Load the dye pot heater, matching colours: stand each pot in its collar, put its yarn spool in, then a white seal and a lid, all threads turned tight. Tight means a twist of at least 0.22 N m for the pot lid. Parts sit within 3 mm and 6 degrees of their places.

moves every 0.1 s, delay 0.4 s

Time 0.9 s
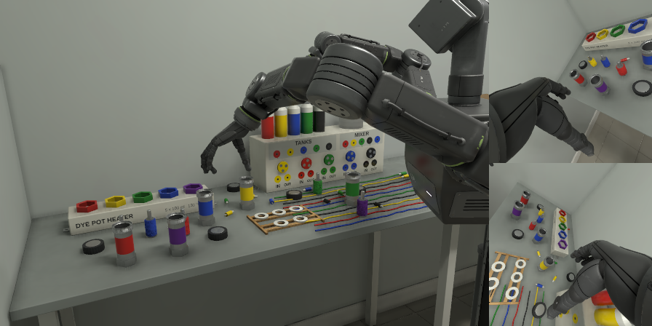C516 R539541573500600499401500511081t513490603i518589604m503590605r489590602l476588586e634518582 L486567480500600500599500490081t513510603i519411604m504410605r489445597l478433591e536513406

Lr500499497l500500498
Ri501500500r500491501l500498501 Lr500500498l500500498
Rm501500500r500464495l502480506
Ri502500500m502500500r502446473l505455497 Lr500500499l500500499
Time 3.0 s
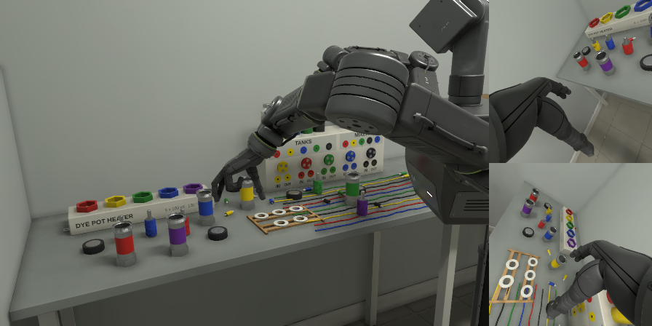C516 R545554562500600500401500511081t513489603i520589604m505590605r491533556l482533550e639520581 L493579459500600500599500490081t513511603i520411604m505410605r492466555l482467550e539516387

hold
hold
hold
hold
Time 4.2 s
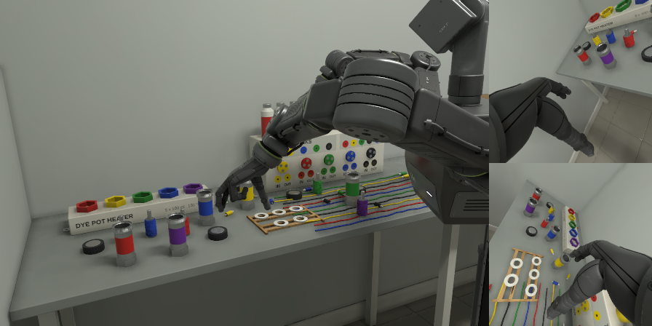C516 R546556560500600500401500511081t513489603i520589604m505590605r491533556l482533550e641520580 L495582455500600500599500490081t513511603i520411604m505410605r492466555l482467550e540518381

B510505486
B518508476
B526511465
B533513457
B540516448
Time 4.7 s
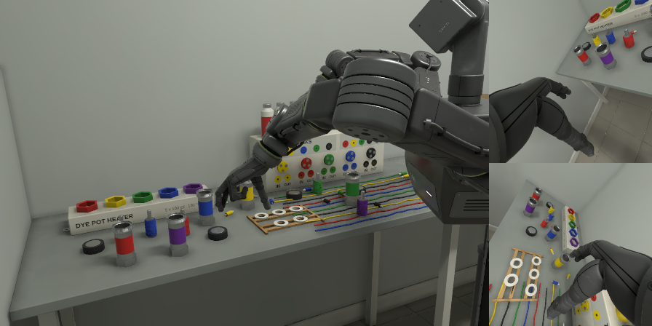C516 R546556560500600500401500511081t513489603i520589604m505590605r491533556l482533550e641520580 L495581455500600500599500489081t513511603i520411604m505410605r492466555l482467550e539518382

R499500499 B546518440
B551520433
B555521428
B559522423
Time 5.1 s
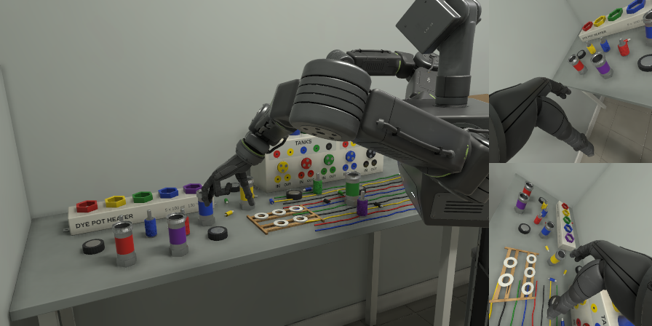C516 R546556564500600500402500520081t513489603i520589604m505590605r491533556l482533550e641520576 L484581464500600500598500480081t513511603i520411604m505410605r492466555l482467550e522518387

B562523418
B564523416
B566524415
B566524415
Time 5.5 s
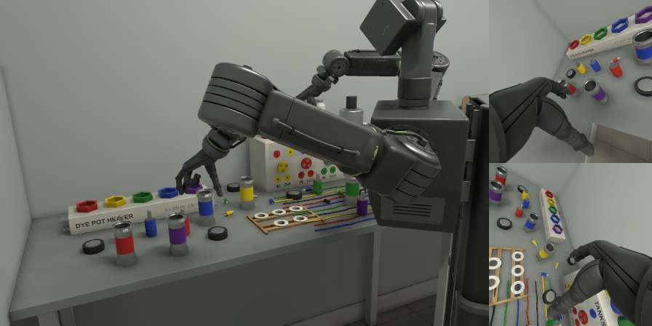C516 R544556572500600500407500538081t513489603i520589604m505590605r491533556l482533550e641520566 L466581485500600500593500462081t513511603i520411604m505410605r492466555l482467550e489518402

B565523415
B563522417
B560522421
B556522426
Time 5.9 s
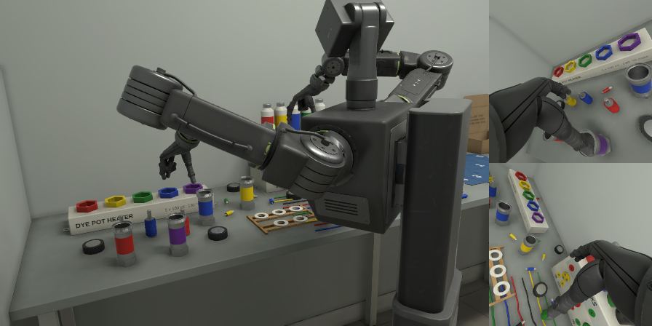C516 R546556583500600500419500559081t513489603i520589604m505590605r491533556l482533550e638520554 L449582517500600500581500441081t513511603i520411604m505410605r492466555l482467550e452518431

B552520432
B547518438
B542516445
B535514453
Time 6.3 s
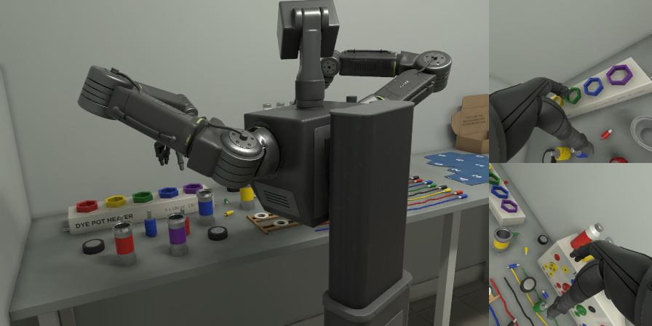C516 R549556592500600500433500574081t513489603i520589604m505590605r491533556l482533550e633520543 L440582548500600500567500426081t513511603i520411604m505410605r492466555l482467550e423518468

B528512463
B521509473
B513506482
B506503491
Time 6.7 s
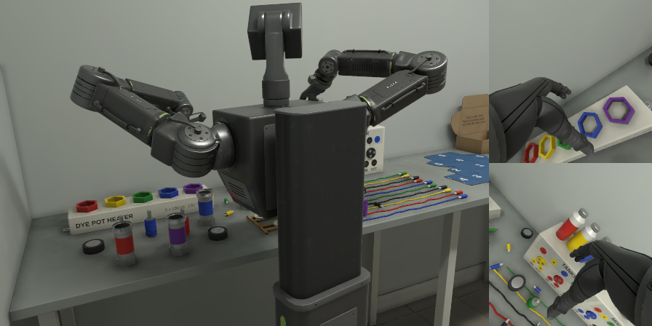C516 R554556600500600500450500587081t513489603i520589604m505590605r491533556l482533550e627520535 L439582580500600500550500413081t513511603i520411604m505410605r492466555l482467550e406518500

hold
hold
hold
hold
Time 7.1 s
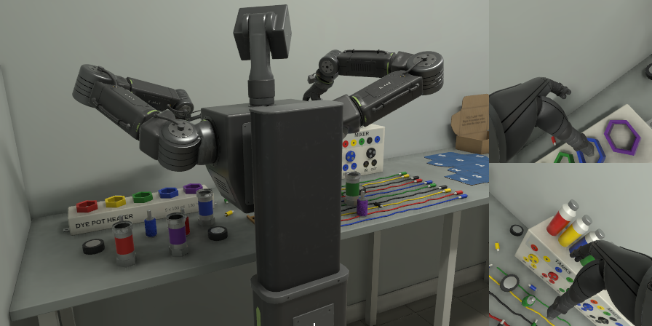C516 R556556603500600500458500591081t513489603i520589604m505590605r491533556l482533550e623520532 L440582593500600500542500409081t513511603i520411604m505410605r492466555l482467550e401518516

hold
hold
hold
hold
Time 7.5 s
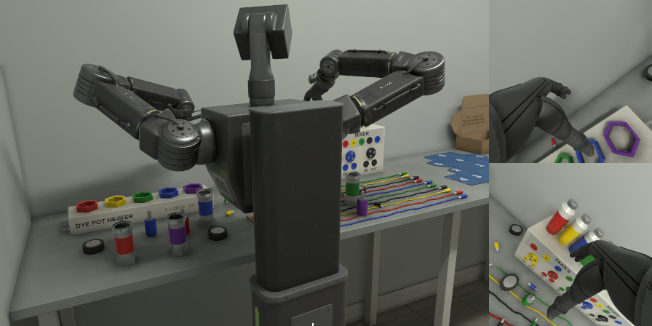C516 R557556603500600500458500591081t513489603i520589604m505590605r491533556l482533550e623520532 L441581593500600500542500409081t513511603i520411604m505410605r492466555l482467550e401518516

R500498498 L500498498
R499494499e500495502 L499495499e500495501
R499488499e500488502 L499488499e500489501
R499481499e500480501 L499481499e500481501
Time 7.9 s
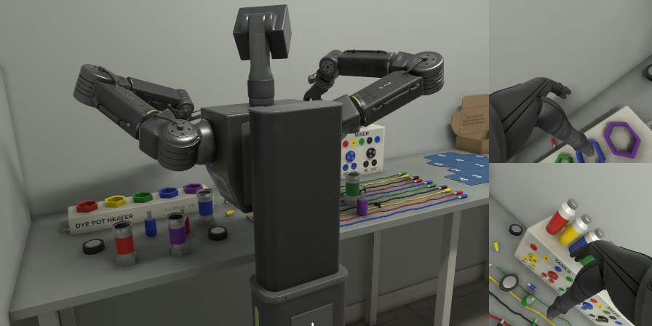C516 R557556603500600500458500591081t513489603i520589604m505590605r491533556l482533550e623520532 L440582593500600500542500409081t513511603i520411604m505410605r492466555l482467550e401518516

R500474498e500475501 L500474498e500476500
R500467498e499472501 L500468498e501471499
R500466498e499473502 L500467498e501471499
R499469498e500474502 L499469499e500473499
